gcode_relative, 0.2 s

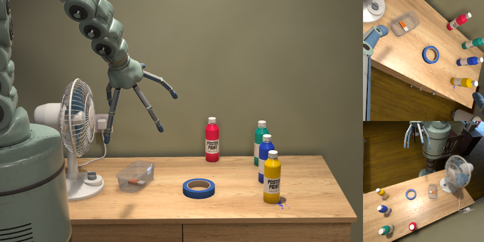R 154 -389 1196, 44 -37 -82, -66 -75 -2, 182, tips 0 -100 191, 138 -45 165, 59 81 192, -59 81 192, -138 -45 165. Camera -1261 -58 1654, 90 -29 -32, -31 -95 -2

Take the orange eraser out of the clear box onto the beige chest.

G91 G1 X20.6 Y-0.9 Z-12.8 A1.4 B0.6 C0.1 S168.7
M100 (thumb) 0.0 11.9 0.0
M100 (middle) -7.0 -9.0 0.0
M100 (ring) 7.0 -9.0 0.0
